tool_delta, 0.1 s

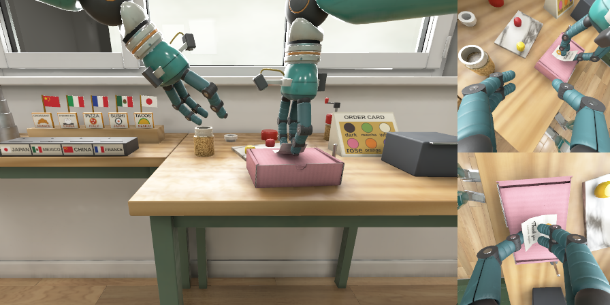R 126 104 408, -1 100 4, -6 -4 100, 15, tips 0 -18 145, 12 14 147, -12 13 146. L -40 46 432, 60 75 29, 61 -18 -77, 60, tips 0 39 145, 12 -38 147, -12 -38 146. Base. Head 8 16. Camera 174, 0 28 96, 100 0 0

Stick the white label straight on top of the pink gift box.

R501499504512501503504t500499500i500502500m500503500 L500500500500500500499t500500500i500500500m500500500
